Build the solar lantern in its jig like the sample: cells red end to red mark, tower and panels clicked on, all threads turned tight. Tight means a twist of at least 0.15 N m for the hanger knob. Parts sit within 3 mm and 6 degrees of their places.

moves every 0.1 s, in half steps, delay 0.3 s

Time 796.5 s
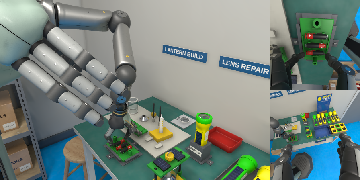C524 R479527315559573535547504412126t500425645i523574647m500574647r477574647e392497237 L478637423492599513418500442055t500537645i523400632m500464646r477398629e479521472

L528452515484460468500t500498500m500502500
L535460516481454462500t500495499i500502502m500507499r500503503
L537464517480450461500t500498500i500500501m500502500r500500501
L537468515480450463500t500497499m500504499r500501501
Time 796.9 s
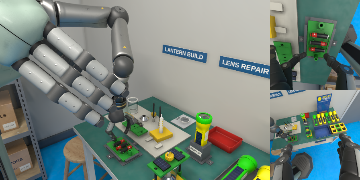C524 R479527315559573535547504412126t500425645i523574647m500574647r477574647e392497237 L481627424503600506428506431045t500532645i523398629m500470646r477397629e474515483

L537472515479448466500t500499500m500499500r500499499
L537474515478446469500
L538474514480444472500i500498498m500499501e487502518
L541474515481442476500i500498498e501500497
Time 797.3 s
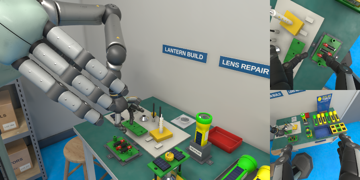C524 R479527315559573535547504412126t500425645i523574647m500574647r477574647e392497237 L490620427530595497461510408038t500530645i523398630m500473646r477399630e466515495

L543474514484442481500e517496480
L545474514485438487500
L551474513488436493500
L551476513493436499500i500497497e551478432
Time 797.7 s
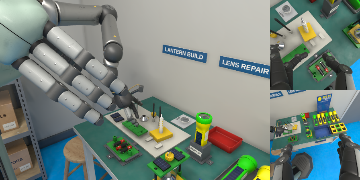C524 R479527315559573535547504412126t500425645i523574647m500574647r477574647e392497237 L499614431549587501504499400039t500529645i523399631m500472647r477399631e465515496

L554476515498434505500e556450414
Re503500501 L558474518502434513500e556430405
L561480519504440518500e545434402
L559490520508448521500e536464406
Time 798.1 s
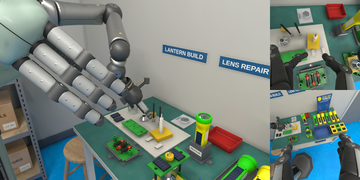C524 R479527315559573535547504412126t500425645i523574647m500574647r477574647e392496237 L511609434548586517549490413039t500529645i523399631m500472647r477399631e474510483

L549500514508460516500e526494427
L524522508505476511500e519520448
L505526506503490505500e510520471
L500512504501496502500e505512487
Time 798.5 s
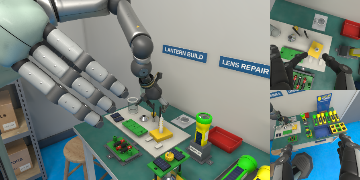C524 R479527315559573535547504412126t500425645i523574647m500574647r477574647e392497237 L524606438525590536581501441039t500529645i523399631m500472647r477399631e482501465

hold
hold
hold
hold
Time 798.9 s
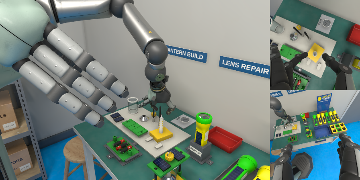C524 R479527315559573535547504412126t500425645i523574647m500574647r477574647e392497237 L526610439518590540585506448039t500529645i523399631m500472647r477399631e483504461

hold
hold
L497500504
hold
hold
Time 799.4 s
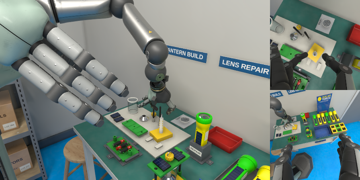C524 R479527315559573535547504412126t500425645i523574647m500574647r477574647e392497237 L526610439518590540585506448039t500529645i523399631m500472647r477399631e483504461

L498498501
L498502501t500499500i500498498m500502500r500498498
L498520501t500496500m500505500
L496544502500502500500m500505500
L496570502t500496500m500505500
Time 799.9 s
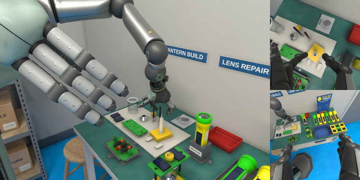C524 R479527315559573535547504412126t500425645i523574647m500574647r477574647e392497237 L525610439518590540585506448039t500529645i523399631m500473647r477399631e483504462

L497586499t500496500m500505500
L498586501t500496500m500505500
L496572502t500496500m500505500
L496548502t500496500m500505500
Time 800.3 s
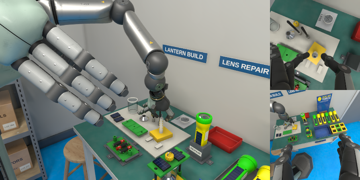C524 R479527315559573535547504412126t500425645i523574647m500574647r477574647e392497237 L525624439518590540585506447029t500525645i523400632m500478647r477400631e484513458

L498526501t500496501m500505500
L498510501t500496501m500505500
Lt500496500m500502500
Lt500495500m500501499
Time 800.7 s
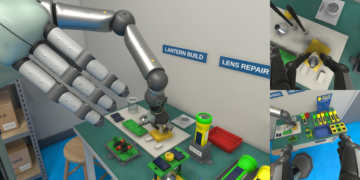C524 R479527315559573535547504412126t500425645i523574647m500574647r477574647e392497237 L525636439518590540585506447019t500521645i523400632m500484647r477400631e484521455

Lt500494500
hold
Lt500494500
Lt500494499m500501499
Lt500498499m500503499
Lt500489495i500499499m500518493r500499499
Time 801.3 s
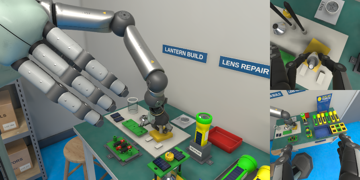C524 R479527315559573535547504412126t500425645i523574647m500574647r477574647e392497237 L526636438519590539585505447015t500515646i523400632m500482647r477400631e484521455

Lt500481490i500502502m500531484r500502502
Lt500474486i500505504m500539477r500505504
Li500507505m500537478r500507505
Lt500476487i500507505r500507505
L495496503i500507505r500507505
L495480503500504500500i500507504r500507504
L491462500499510498500t500478489i500506504m500533482r500507504
L468450489500526491500t500484493i500505503m500525488r500506504e497456526
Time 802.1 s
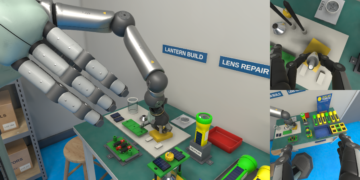C524 R479527315559573535547504412126t500425645i523574647m500574647r477574647e392497237 L525636439519590540585506447010t500513644i523409638m500485646r477408638e484521455

L443450479502544486500t500489496i500506503m500518493r500507504e495450531
L427460474502556486500t500487494i500503502m500522490r500505503e488472539
L423472471505562487500t500484492i500502501m500525488r500501500e487500542
L428480471505564491500t500481490i500502501m500529485r500500499e484512544
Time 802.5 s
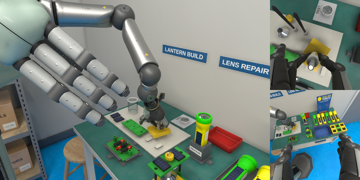C524 R479527315559573535547504412126t500425645i523574647m500574647r477574647e392497237 L519627436531588535573501432011t500514645i523416643m500484646r477416643e483512461

L431486474506564495500t500479489i500500499m500532482r500501500e482520549
L433486473506564499500t500477488i500501500m500535480r500503501e471528563
L430490472506564504500t500476487i500501500m500537478r500503502e462532577
L428492471506566508500i500504501r500503501e452528584
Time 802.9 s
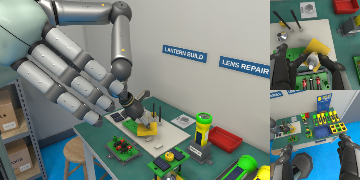C524 R479527315559573535547504412126t500425645i523574647m500574647r477574647e392498237 L504622429550584519534500406011t500513644i523419644m500484646r477419644e480514471

L428496471505564511500e450518576
L429508470504558513500
L437520471503548514500e469518537
L460530482503530510500e475532530
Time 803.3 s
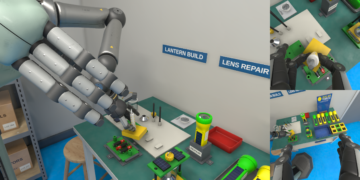C524 R479527315559573535547504412126t500425645i523574647m500574647r477574647e392497237 L489621422550586499487506401010t500513644i523422645m500485646r477423645e471519487

L483534493500516504500
L496522500t500478489i500500501m500534481
Lt500482491m500529485r500501500
Lt500483492i500501501m500527487
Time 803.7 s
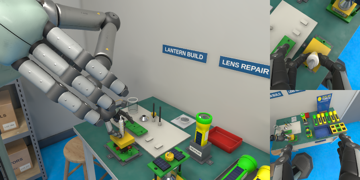C524 R479527315559573535547504412126t500425645i523574647m500574647r477574647e392497237 L480627418542590489463507408010t500513644i523423645m500485646r477423645e466525493

Lt500489495i500502501m500518492r500501501
Lt500489496i500501500
L498500501
L498502501r500499500
L498506501
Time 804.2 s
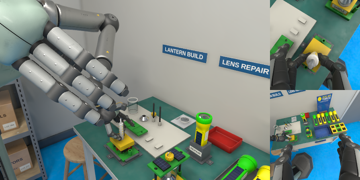C524 R479527315559573535547504412126t500425645i523574647m500574647r477574647e392497237 L480628418542590489462506408011t500514644i523423646m500484646r477423645e465525494

L497508499499498498500
L496510500
L496510502
L498510501
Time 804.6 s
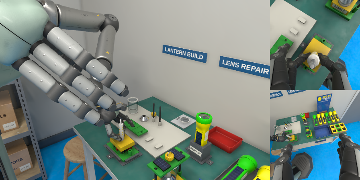C524 R479527315559573535547504412126t500425645i523574647m500574647r477574647e392497237 L480629418542590489462506408012t500514645i523424646m500484646r477422646e465526494

L500510500
L498510501
L498510501
L498510501
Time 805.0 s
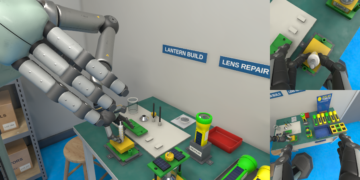C524 R479527315559573535547504412126t500425645i523574647m500574647r477574647e392497237 L480631418543590489463506407012t500514645i523424645m500484646r477422645e465527493

L498510501
L498510501
L498514501t500487494i500499500m500521491
L497518504t500484493m500526488
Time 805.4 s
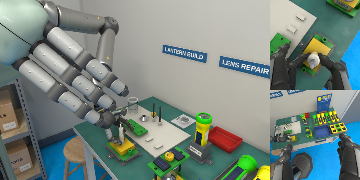C524 R479527315559573535547504412126t500425645i523574647m500574647r477574647e392497237 L480634418543590489463506407012t500514645i523424645m500484646r477422645e465528493

L497522504t500483492m500531485
L498526505t500480490m500533483
L498530505t500478489m500537480
L501500502500500500500t500478488m500539478
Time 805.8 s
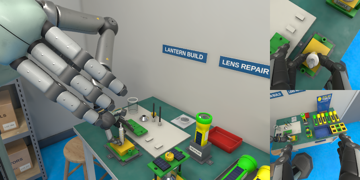C524 R478527315559573535547504412126t500425645i523574647m500574647r477574647e392497237 L480634418544589488463505407011t500512644i523422645m500483646r477422645e464529493

L500500504503500501500
Lt500477488m500537479
hold
hold
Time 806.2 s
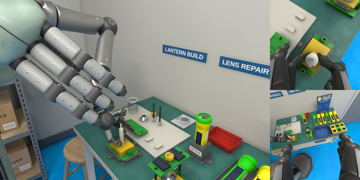C524 R479528315559573535547504412126t500425645i523574647m500574647r477574647e392497237 L480634418544589488463505407010t500512643i523422645m500484646r477422645e464529494

hold
L499500503501502502500t500480490m500533483
L499498503t500492497m500515495
Lt500500499m500500501
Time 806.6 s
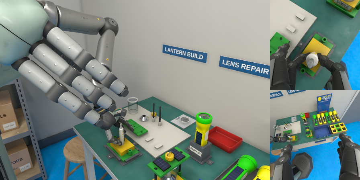C524 R478527315559573535547504412126t500425645i523574647m500574647r477574647e392497237 L480634418544589489464506407010t500512643i523422645m500484646r477422645e465529493

Lt500501500m500499500
hold
Lt500500499m500499499
Lt500501500m500498500
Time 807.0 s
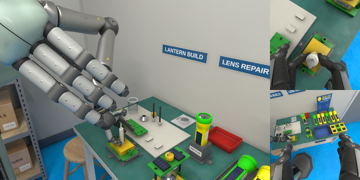C524 R479527315559573535547504412126t500425645i523574647m500574647r477574647e392497237 L480634418543590489463506407014t500514644i523422645m500482647r477422645e465529493

Lt500507500i500494497m500495500r500494497
Lt500510501i500486492m500495500r500486492
Lt500511501i500481488m500497500r500485491
L498496501t500510501m500501500r500487491
L498480501t500512501i500489492m500498500r500488491
L498458501t500511500i500493495m500494500r500491493
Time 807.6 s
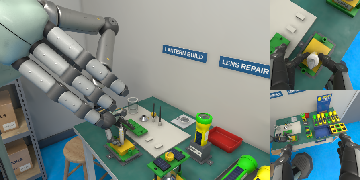C524 R479527315559573535547504412126t500425645i523574647m500574647r477574647e392497237 L480634418543590489463506407026t500521644i523411639m500477646r477412640e465529493

L498430501t500505500i500495496m500494500
L499408503500498500500t500501500i500497497r500496497
L496396506500486500500i500498498
L496398515501472497500
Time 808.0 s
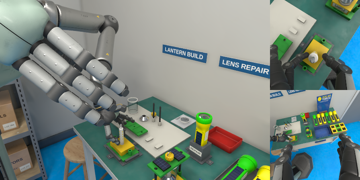C524 R479527315559573535547504412126t500425645i523574647m500574647r477574647e392497237 L480626418543590488463506407041t500532645i523399631m500473647r477400631e465525494

L495428540500454496500t500499500e549434438
L493466566497440495500e541428439
L489494577496432496500e535432436
L488508575495432498500e527452446
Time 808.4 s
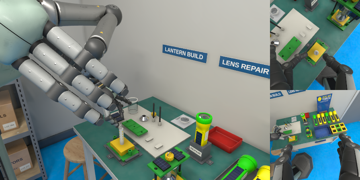C524 R479527315559573535547504412126t500425645i523574647m500574647r477574647e392497237 L479606422546589495481505402041t500531645i523398629m500472647r477398629e472512487

L488516571494432501500e511478477
L490520565491432500500
L490522561487434502500
L489522559486434503500
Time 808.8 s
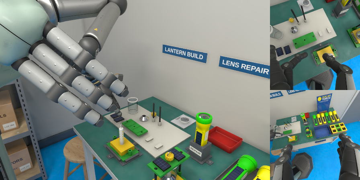C524 R479527315559573535547504412126t500425645i523574647m500574647r477574647e392497237 L477606438545588513530499405041t500530645i523397629m500472647r477398629e476502479

L490522556484434504500
L489522555484436504500
L490524556482436504500
L490524556482436504500
